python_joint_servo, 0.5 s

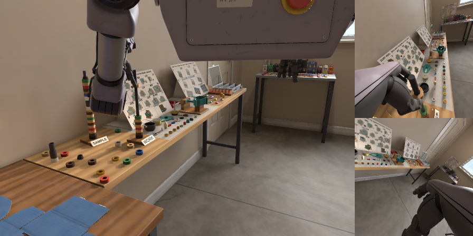R joints -39 132 134 18 -36 119, 464 -290 305, 0 0 -100, 100 0 0, 96, tips 15 -12 123, 26 105 124, 5 106 125, -16 106 122, -40 102 103. L joints 30 16 98 27 -88 24, 614 310 265, 3 -37 -93, -98 -18 4, 15, tips 16 -25 124, 22 -66 125, 5 -44 66, -12 -41 59, -27 -39 53. Torso joints 518. Base. Camera -470 116 445, 95 1 -30, 0 -100 -2
right.servo_j([-0.683, 2.308, 2.338, 0.307, -0.625, 2.071])
right.gripper.move(0.096)
right.move_thumb(0.015, -0.012, 0.123)
right.move_index(0.026, 0.105, 0.124)
right.move_middle(0.005, 0.106, 0.125)
right.move_ring(-0.016, 0.106, 0.122)
right.move_little(-0.040, 0.102, 0.103)
left.servo_j([0.522, 0.285, 1.703, 0.475, -1.539, 0.413])
left.gripper.move(0.015)
left.move_thumb(0.016, -0.025, 0.124)
left.move_index(0.022, -0.066, 0.125)
left.move_middle(0.005, -0.044, 0.066)
left.move_ring(-0.012, -0.041, 0.059)
left.move_little(-0.027, -0.039, 0.053)
torso.move(0.518)
base.move(0.000, 0.000, 0.000)

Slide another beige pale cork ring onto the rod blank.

right.servo_j([-0.684, 2.309, 2.338, 0.306, -0.624, 2.072])
left.servo_j([0.407, 0.242, 1.522, 0.448, -1.261, 0.307])
left.gripper.move(0.001)
left.move_thumb(0.016, -0.034, 0.122)
left.move_index(0.022, -0.059, 0.123)
left.move_middle(0.005, -0.045, 0.065)
left.move_ring(-0.012, -0.042, 0.057)
left.move_little(-0.027, -0.040, 0.052)
